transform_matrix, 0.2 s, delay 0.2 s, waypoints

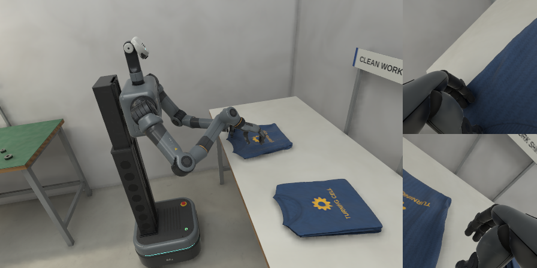R 610 -183 931, 14 -2 -99, 98 -17 14, 44, tips 17 16 124, 26 77 125, 6 77 125, -15 77 121. L 555 107 827, 1 5 -100, -29 -96 -5, 40, tips 17 -18 124, 26 -75 125, 6 -75 125, -15 -75 121. Base. Camera 246 -1249 1655, 7 86 -51, 98 -14 -11
right matrix: 0.169 0.976 0.139 0.610 0.986 -0.168 -0.018 -0.183 0.006 0.140 -0.990 0.931; gripper: 0.044; thumb: 0.017 0.016 0.124; index: 0.026 0.077 0.125; middle: 0.006 0.077 0.125; ring: -0.015 0.077 0.121
left matrix: 0.958 -0.288 0.008 0.555 -0.288 -0.957 0.045 0.107 -0.005 -0.045 -0.999 0.827; gripper: 0.040; thumb: 0.017 -0.018 0.124; index: 0.026 -0.075 0.125; middle: 0.006 -0.075 0.125; ring: -0.015 -0.075 0.121
base: 0.000 0.000 0.000

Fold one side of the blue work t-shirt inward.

right matrix: 0.157 0.976 0.150 0.611 0.988 -0.157 -0.018 -0.183 0.006 0.151 -0.989 0.931; thumb: 0.017 0.015 0.123; middle: 0.006 0.078 0.124
left matrix: 0.956 -0.295 0.013 0.555 -0.295 -0.955 0.039 0.107 0.001 -0.041 -0.999 0.821; gripper: 0.041; thumb: 0.017 -0.019 0.124
